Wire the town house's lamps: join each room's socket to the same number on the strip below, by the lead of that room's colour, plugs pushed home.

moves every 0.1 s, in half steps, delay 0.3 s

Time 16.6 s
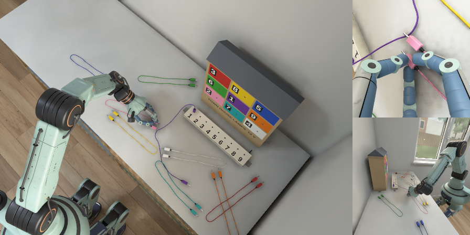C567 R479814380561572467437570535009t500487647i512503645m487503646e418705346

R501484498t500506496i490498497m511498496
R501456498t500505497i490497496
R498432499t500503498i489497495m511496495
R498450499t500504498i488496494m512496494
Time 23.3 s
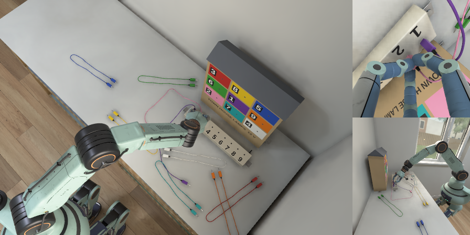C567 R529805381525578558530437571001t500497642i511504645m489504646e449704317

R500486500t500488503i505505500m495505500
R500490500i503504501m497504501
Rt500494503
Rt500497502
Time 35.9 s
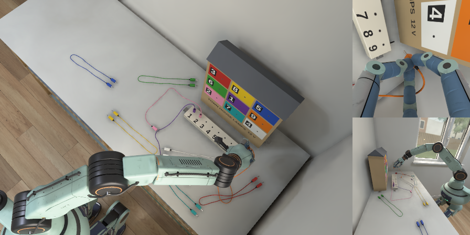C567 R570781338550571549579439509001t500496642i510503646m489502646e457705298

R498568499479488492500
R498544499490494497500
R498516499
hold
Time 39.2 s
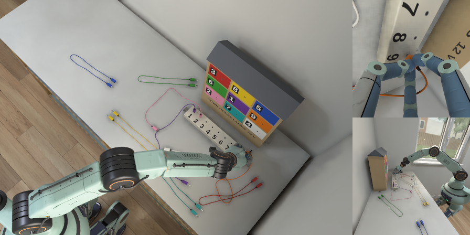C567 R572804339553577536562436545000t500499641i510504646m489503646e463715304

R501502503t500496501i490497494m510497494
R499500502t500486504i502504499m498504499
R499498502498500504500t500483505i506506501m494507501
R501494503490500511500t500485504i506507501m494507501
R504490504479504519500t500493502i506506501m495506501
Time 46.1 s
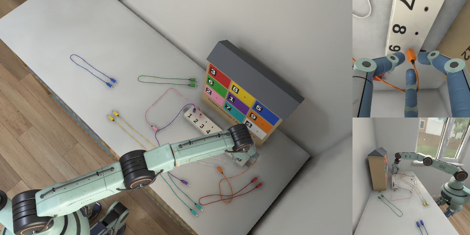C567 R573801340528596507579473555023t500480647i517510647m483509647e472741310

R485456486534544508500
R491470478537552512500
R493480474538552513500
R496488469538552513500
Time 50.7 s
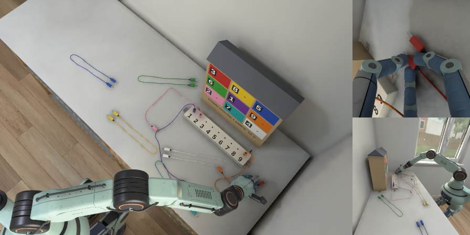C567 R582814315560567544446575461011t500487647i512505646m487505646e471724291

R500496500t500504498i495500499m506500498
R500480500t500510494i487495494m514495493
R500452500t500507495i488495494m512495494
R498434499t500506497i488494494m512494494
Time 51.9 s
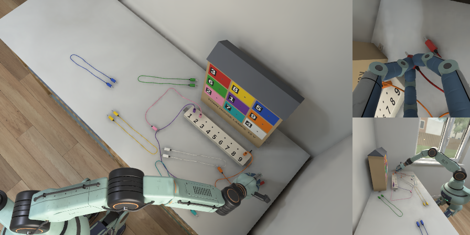C567 R582803315560567544446575461002t500497644i511504646m489504646e468718290

R408452518472476502500t500510494i479490487m521490487
R395466526466468501500i478490486m522490486
R394474527462462501500
R398480529458456499500
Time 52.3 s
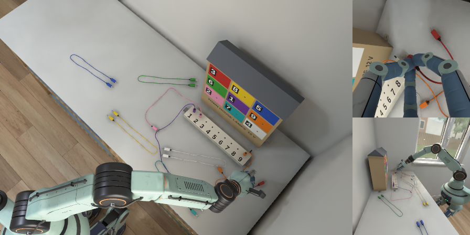C567 R572792316558570542450571450001t500498644i511504646m489504646e461708292

R402482529459454497500
R406484531459454497500
R409484530459452497500
R415486531460450495500
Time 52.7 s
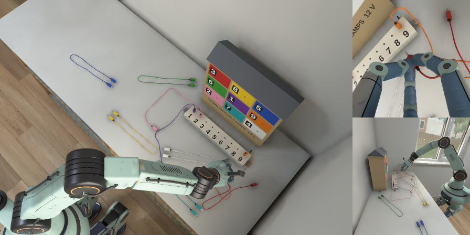C567 R549787322548580535471552420000t500498644i511504646m489504646e446693296

R418488533461446494500
R423488537463446493500
R426488539465446494500
R430486545466444492500
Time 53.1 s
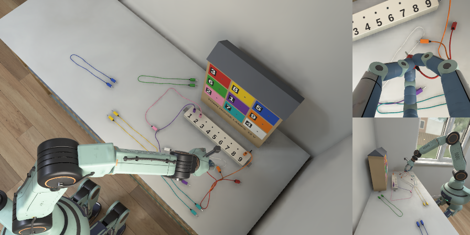C567 R529783328540588526506526403001t500498644i511504646m489503646e432684300

R440486553467444490500
R458486566471444487500i477491485m522492486
R479488572471444486500
R505492579471444483500
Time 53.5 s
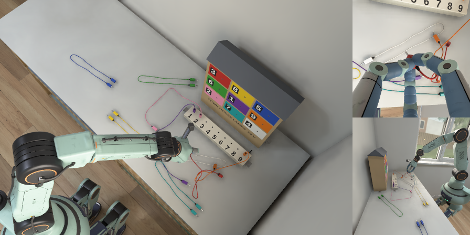C567 R514780338538591518546499411001t500498644i511504646m489503646e420679302

R529496580472448479500
R548500578473452478500
R562504576472452475500
R572514575472456475500
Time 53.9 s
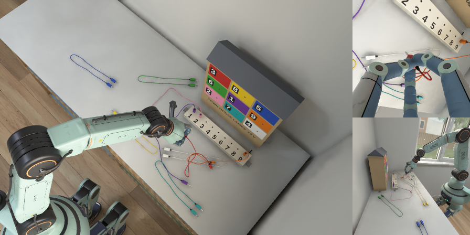C567 R511778354542590514577474441000t500498644i511504646m489504646e418679306

R575528569472460475500
R561556556471464481500
R544580538472470488500
R522584518479480496500
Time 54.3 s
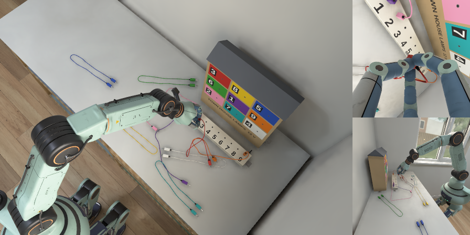C567 R525780370553584512584450478000t500498644i511504646m489504646e427687316

R508574502486490502500t500508495i480491487m520491487
R502542496
R499514497
R498500499500500500500t500495504i501503501m499503501
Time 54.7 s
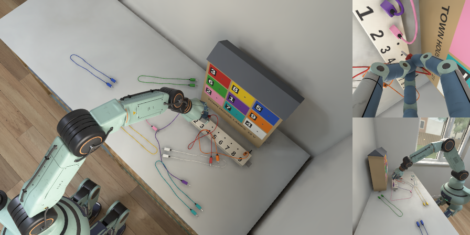C567 R533796377556583507583444505000t500501642i509503645m491503645e438700326

R498500499t500497502i493499497m507499497
Rt500503498i485494492m515494492
Rt500497503i495500500m505500500
Ri495500500
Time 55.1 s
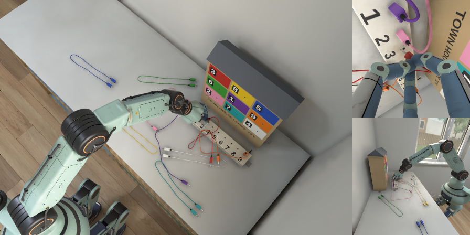C567 R533800377555583506583444507000t500500643i511504646m489503646e439702327

Rt500496503i495500500m505500500
Ri493499499m507499499
Rt500499500i493499497m507499497
Rt500501500i492498496m508499496
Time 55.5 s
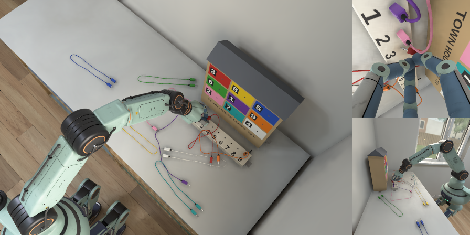C567 R533800377555583506583444507001t500498645i511504648m489504648e439702327

hold
Rt500501500
hold
hold
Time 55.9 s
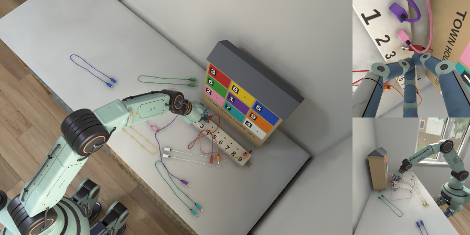C567 R533800377555583506583444507000t500498645i510503648m490504648e439702327

Rt500499500i493499497m507499497
hold
hold
Rt500499500m506499497
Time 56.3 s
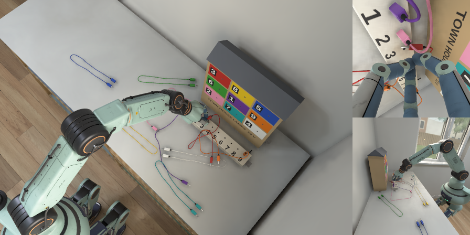C567 R533800377555583506583444507000t500499645i510504648m490504648e439702327

Ri494499497
hold
Rt500499500
hold
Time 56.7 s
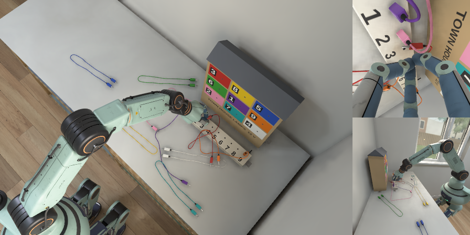C567 R533800377555583506583444507000t500498645i510504648m490504648e439702327

hold
Ri494500497
Rm505500497
hold
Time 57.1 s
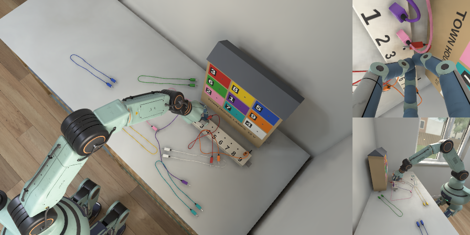C567 R533800377555583506583444507000t500498644i510504648m490504647e439702327

hold
Ri495500498
hold
Rt500498500
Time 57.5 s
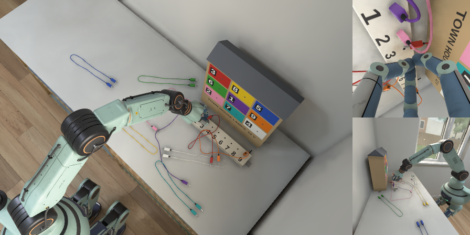C567 R533800377555583506583444507000t500498644i510504647m489504647e439702327

Rm505500498
hold
hold
hold
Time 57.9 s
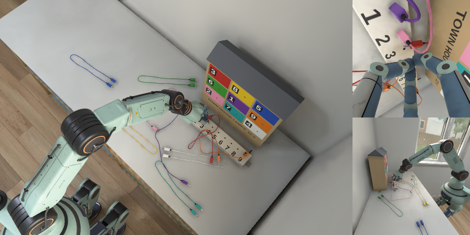C567 R533800377555583506583444507000t500498643i510504647m489504647e439702327

hold
hold
hold
hold
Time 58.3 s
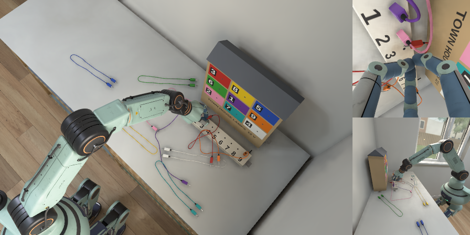C567 R533800377555583506583444507001t500498643i510504647m490504647e439702327

hold
hold
hold
hold
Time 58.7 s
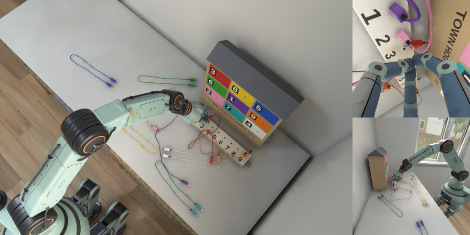C567 R533800377555583506583444507001t500498643i510504647m490504647e439702327

hold
hold
hold
hold
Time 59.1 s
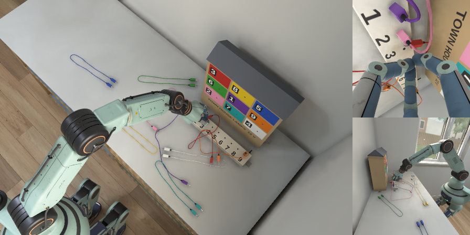C567 R533800377555583506583444507001t500498643i510504647m490504647e439702327

hold
R503500499502502501500
R513502497511510501500t500496501i497501498m503501499
R525506495520518501500t500489502i503504499m498504500
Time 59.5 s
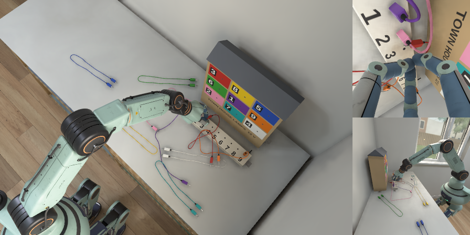C567 R533800377555583506583444507001t500498643i510504647m490504647e439702327

R530508495524520501500t500483503i508508501m492507501
R530508495525522499500t500484502i509507501m491507501
R530506495525522499500t500491501i507504501m493504501
R530506495525522499500i503501500m497502500
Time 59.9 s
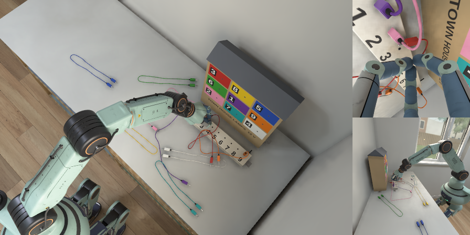C567 R537801376555583509583445493006t500491644i510506646m490506646e441703326

R530508493525522499500m500500499
R528510494522520500500t500501500i499499499
R527518500513512500500
R527530505m501499500
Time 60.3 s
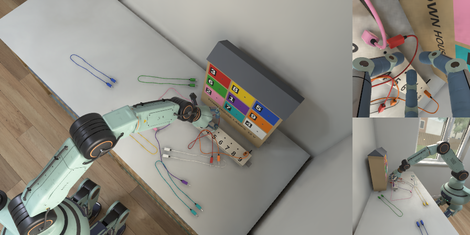C567 R543802375558580515580448469026t500479646i518511647m482511647e444706325

R524532505
R520526505t500501501i499499500
R510516503m501499500
Rt500497502
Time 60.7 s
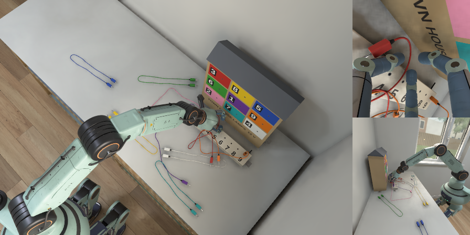C567 R549807375559579517577452459024t500481646i517511647m483511647e449710326

Rt500496502
Rt500495502
Rt500501502i496497500m504497500
Rt500502501
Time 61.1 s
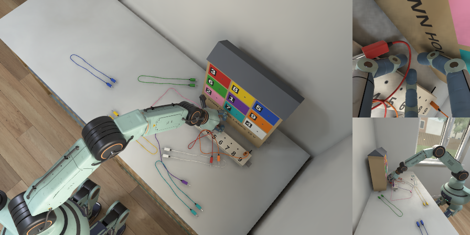C567 R551809376559579518577452458019t500485645i516510646m484510647e451714326

Rt500503501m505497500
Rt500504501i496498500m505497500
Rt500503501i496498500m505497500
Rt500504500i496498500m505497500
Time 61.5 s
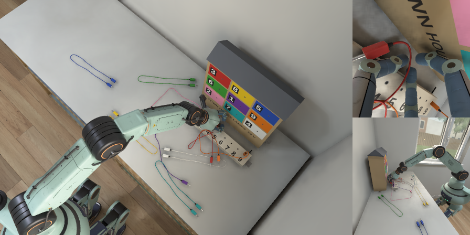C567 R551809376559579518577452458013t500487646i513508647m487508647e451714326

Rt500505500i495497500m505497500
R501502498t500505500i496497500m505497500
Ri495497500
Rt500503498i496498498m505497497
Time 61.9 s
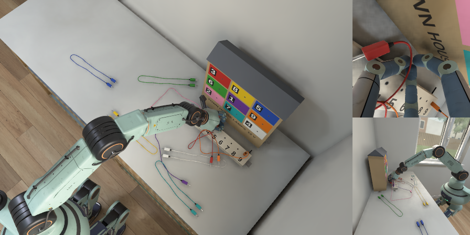C567 R551809376559579517577452459003t500492646i509505647m492505647e451714326

Rt500508496i490494494m511493493
Rt500512494i486492491m515491490
Rt500511495i487493493m514492492
Rt500505498i494497497m507495497
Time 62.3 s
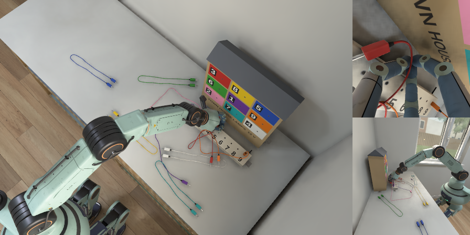C567 R551810376559579517577451459000t500493647i507504648m493504648e451714326

R500498500t500504498i495497497m506496497
R498488499
R497474496t500504497i495497497m506496496
R493458492t500506496i492495495m509495494
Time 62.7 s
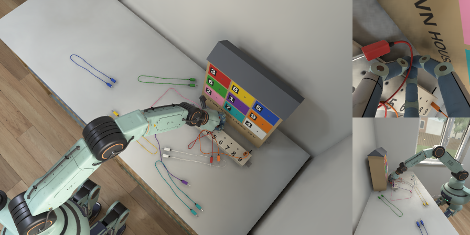C567 R551810376559579517577451459000t500494647i507504647m494505648e451714326

R489448490t500510494i487492492m514492491
R492464494t500513493i485491490m516490489
R497488496i485491490
Ri485491490m516490489
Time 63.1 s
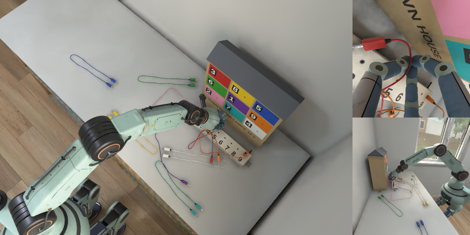C567 R550803375559579517577451459000t500494647i507504647m494504648e449710325

hold
hold
hold
R492490494498500504500
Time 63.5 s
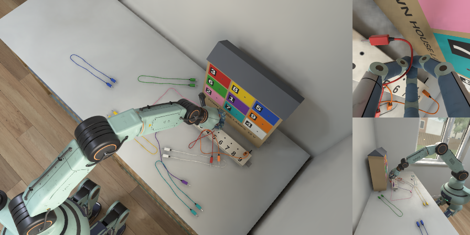C567 R550799374559579517577451459000t500494647i506504647m495504647e447707324

R481478484499500506500
R469470473498500508500
R456470467496500512500
R442476464495500513500
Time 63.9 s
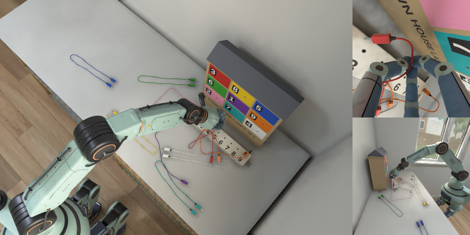C567 R548798373558580517578452459000t500494647i506504647m495504647e447707324

R432484461495500515500
R425496462496500516500
R423510466496500516500
R424522468494502517500
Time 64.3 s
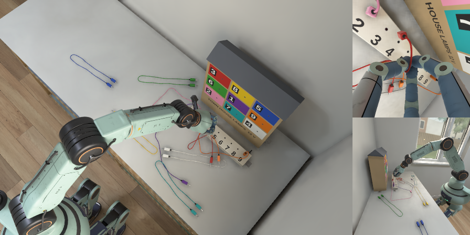C567 R537793365551585515582458460000t500494647i506504647m495504647e440698319

R432532475494500517500
R444542483495500515500
R453548487497500514500
R466550492496500512500
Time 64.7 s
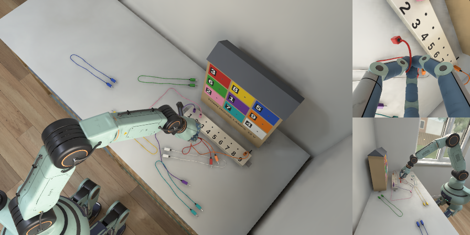C567 R521795358541590512586466461000t500495647i506504647m495504647e432690315

R479546494497500510500
R486540497498500508500
R492532498499500506500
R496522498497500505500
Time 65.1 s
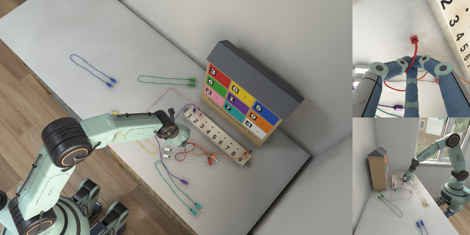C567 R511806355532594509589473462000t500495647i506504647m495504647e432690316

R498514499498500504500
hold
hold
hold
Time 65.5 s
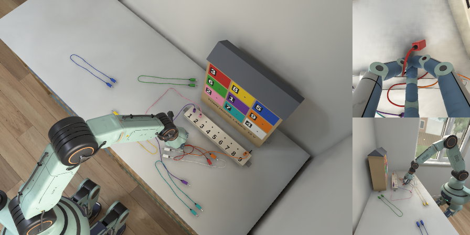C567 R509812355528596508590477463000t500495647i506504647m495504647e435693317

hold
hold
hold
R500504500t500512494i486491491m515490490
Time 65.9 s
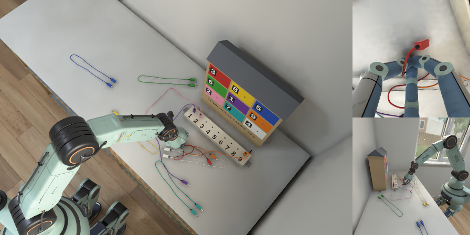C567 R509812355528596508590477462000t500495647i506504647m495504647e436693318

R500506500t500503497i494496495m507495494
Rt500489499i507504498m492503498
Rt500481500i515509500m484508499
R498494499t500482501i515509501m484509501
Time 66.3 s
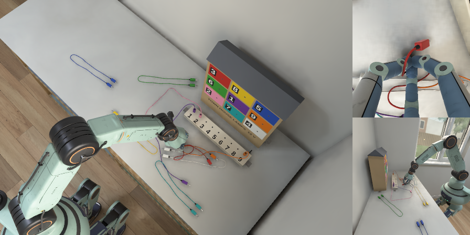C567 R509813355528596508590477462000t500494647i506504647m495504647e436693318

R495484497t500487501
R491470495t500493500
R488456496t500498500m497501500
R484444496
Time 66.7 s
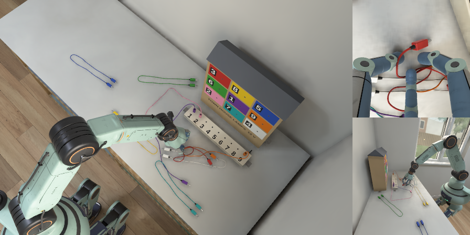C567 R509812355528596508590477462028t500477647i519511646m482511646e436693318

R480436495t500501500
R480440495
R485448495
R492470498
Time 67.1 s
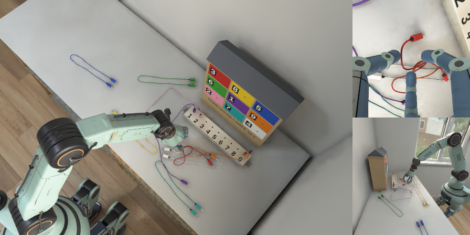C567 R506802354528596508590477463036t500473647i522513647m478513647e430688315

hold
hold
hold
hold
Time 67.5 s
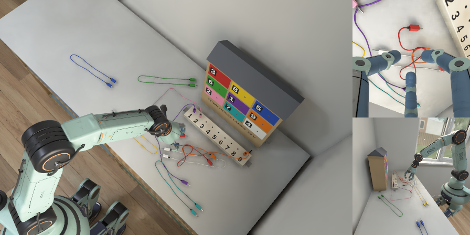C567 R503793353528596508590477463036t500474647i522513647m477513647e424683311

hold
hold
hold
hold
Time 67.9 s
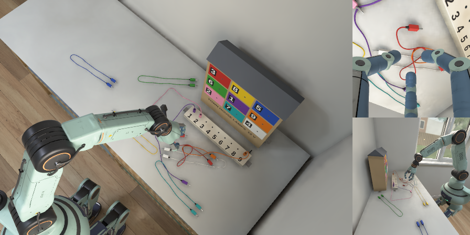C567 R503793353528596508590477463036t500474647i522513647m477513647e424683311

hold
hold
R497498501500498500500t500501500i498499500m502500500
R487488507497490496500t500505500i496497500m505498500
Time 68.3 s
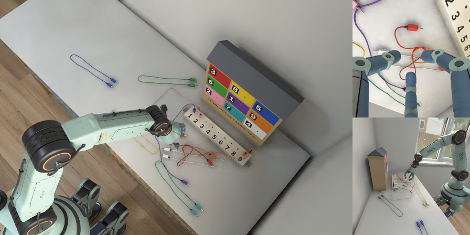C567 R503793353528596508590477462036t500474647i522513647m477513647e424683311

R477480515494478495500
R478486518486462493500t500502500i497498499m503498499
R486498515476448490500t500505498i492495497m508495497
R492502512471440487500t500501500i499500500m501500500
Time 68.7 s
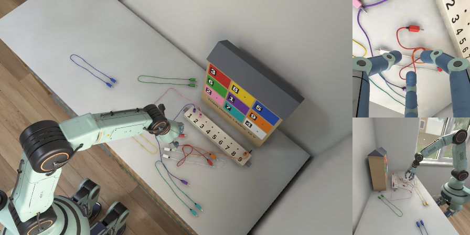C567 R501791354529595508591475468031t500477647i520512647m480512647e423683311

R491502509471438487500
R491502509470440489500
R494502508468440488500
R494504508468440488500m499500500
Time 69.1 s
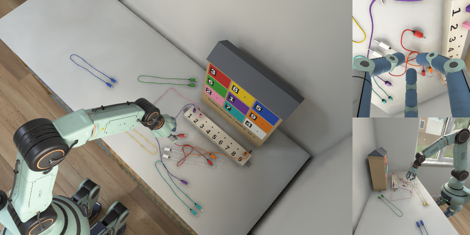C567 R498790357534594504593466511021t500480646i515509646m485509646e420682311

R494504508469442491500
R492504507466442492500
R494504508467442490500
R494504508467442490500
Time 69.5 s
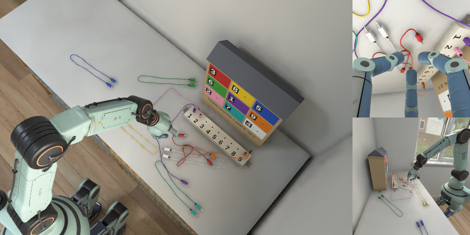C567 R497791359541591499574467559025t500479646i517510647m483510647e418682313

R495504506466442492500
R495504506463442493500
R495504506464444491500
R495506506464444491500
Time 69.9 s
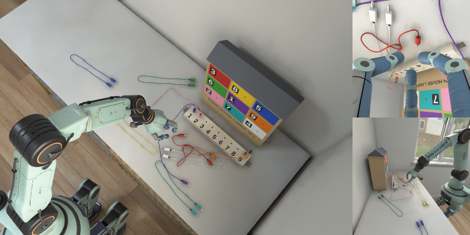C567 R496792360548587496538483591025t500479646i517510647m482510646e417682314

R496508504463444493500
R496508504462446492500
R496508504462446492500
R497508505462446492500
